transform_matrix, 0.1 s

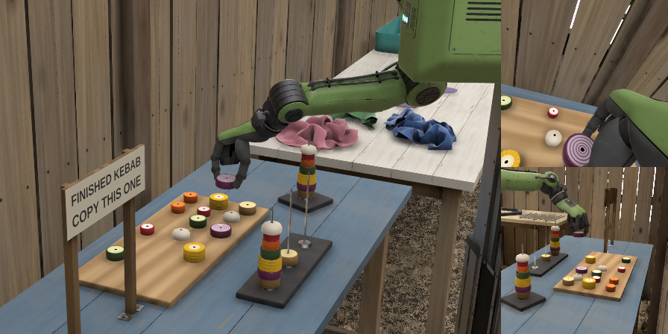R 388 -362 165, 18 10 -98, 69 -73 5, 25, tips 15 19 124, 15 73 125, 7 45 63, -10 42 57. Base. Camera 485 1280 802, -8 -93 -35, -100 8 3
matrix: 0.706 0.687 0.175 0.388 0.681 -0.725 0.102 -0.362 0.197 0.047 -0.979 0.165; gripper: 0.025; thumb: 0.015 0.019 0.124; index: 0.015 0.073 0.125; middle: 0.007 0.045 0.063; ring: -0.010 0.042 0.057
base: 0.000 0.000 0.000

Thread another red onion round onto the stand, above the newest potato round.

matrix: 0.604 0.781 0.159 0.350 0.772 -0.623 0.125 -0.329 0.197 0.047 -0.979 0.186; gripper: 0.010; thumb: 0.016 0.028 0.123; index: 0.016 0.065 0.124; ring: -0.011 0.043 0.056
